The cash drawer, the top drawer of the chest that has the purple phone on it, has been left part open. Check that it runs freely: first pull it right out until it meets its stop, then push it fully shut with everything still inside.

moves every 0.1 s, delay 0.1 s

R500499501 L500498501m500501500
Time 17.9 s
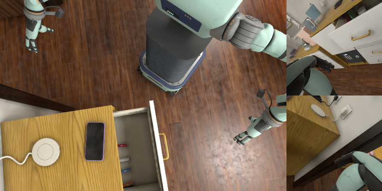C581 R405696333500600500441500419081t513490603i518589604m503590605e422678421 L596705249500600500559500581081t513510603i518411604m503410605e665689307

L498500500499501502500t500494501i500506501m500506500
R501498501 L495502499498503504500t500489501i500511501m500512500
L491505498496505506500t500488501i500512501m500512500
L485509496493508510500t500488500i500511500m500512500
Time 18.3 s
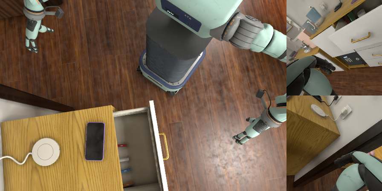C581 R405695333500600500441500419081t513490603i518589604m503590605e422678421 L593706248495600497562506578067t513501605i518421606m503421605e664693307

L479512494492509512500t500489500i500511500m500512500
L474514492492509513500t500488500i500511500m500512500
R500499501 L472516491492510513500t500489500i500511500m500511500
L472516491492510513500t500491499i500504499m500502499
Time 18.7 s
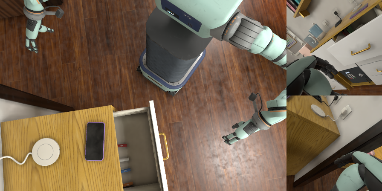C581 R406695333500600500441500419081t513490603i518589604m503590605e422678421 L583712244478597489569524568043t513489605i518433606m504433605e662703307

L472516492492510513500t500501500i500502500m500502500
L472517492492510513500t500498500i500502500m500502500
L472517492492510513500t501491499i500508499m500505500e475543496
L472517492492510513500t500498500i500502500m500502500e471543497
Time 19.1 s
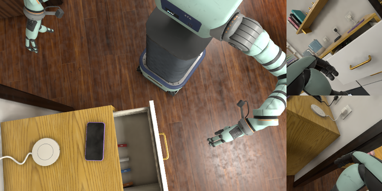C581 R405696333500600500441500419081t513490603i518589604m503590605e422678421 L570720240458589483572544554035t513485605i518438605m504437605e656719305

L472517492492509513500t500493499i500505499m500503499e469540497
L471517492492509513500t499503500i500497500m500499500e466538498
L471517492492509512500e463535498
L472517493492510512500i500497501
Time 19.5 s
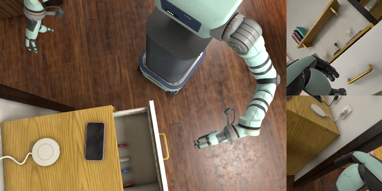C581 R405695332500600500441500419081t513490603i518589604m503590605e422678421 L554728236437575481567565535029t513481604i518440605m504439605e638740304

L474517494492510512500
L475516494492509512500
L478514495492509512500
L481511497493508511500
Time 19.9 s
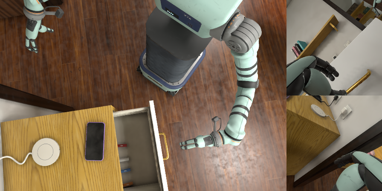C581 R405696333500600500441500419081t513490603i518589604m503590605e422678421 L544735233423562484559579519031t512482604i518439606m504438605e625749303

L486508498494507509500
L492505499496505506500
L497502500498502504500
L499499500
